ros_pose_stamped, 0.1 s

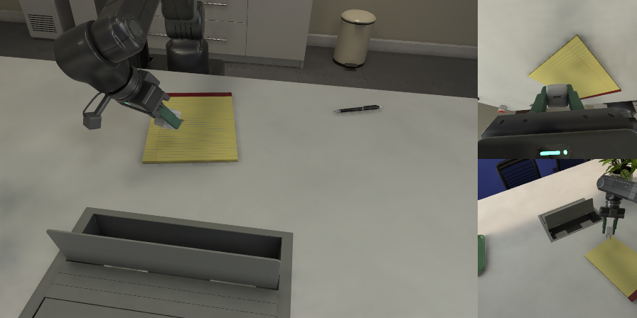R 163 -561 853, 39 43 -81, -85 50 -15, 35. Camera 388 -1189 1290, -9 77 -64, 99 14 3
pose: {position: {x: 0.1625, y: -0.5613, z: 0.8526}, orientation: {x: -0.490, y: 0.816, z: 0.088, w: 0.295}}
gripper: {position: 0.0355}

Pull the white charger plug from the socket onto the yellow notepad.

pose: {position: {x: 0.1660, y: -0.5239, z: 0.8470}, orientation: {x: -0.443, y: 0.812, z: 0.128, w: 0.359}}
gripper: {position: 0.0005}
